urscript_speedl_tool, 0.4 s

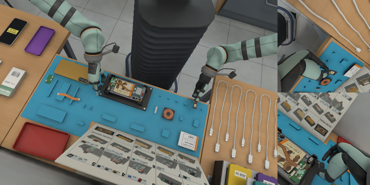R -99 671 291, 23 97 -6, -31 1 -95, 1, tips 15 29 90, 16 50 92, 5 37 62. L 292 684 237, -45 6 -89, 5 -99 -9, 0, tips 14 -35 104, 15 -44 105, 5 -38 52. Base. Camera 724, 7 93 36, 100 -8 0

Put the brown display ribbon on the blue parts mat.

speedl(in_tool([0.101, -0.077, 0.051, -0.10, 0.20, -0.01]), a=5) # right
rq_move(250) # right
set_thumb([0.000, 0.000, 0.000]) # right
set_index([0.000, 0.000, 0.000]) # right
set_middle([0.000, 0.000, 0.000]) # right
speedl(in_tool([0.000, 0.000, 0.000, 0.00, 0.00, 0.00]), a=5) # left
rq_move(255) # left
set_thumb([0.000, 0.000, 0.000]) # left
set_index([0.000, 0.000, 0.000]) # left
set_middle([0.000, 0.000, 0.000]) # left
set_base([0.000, 0.000, 0.000])
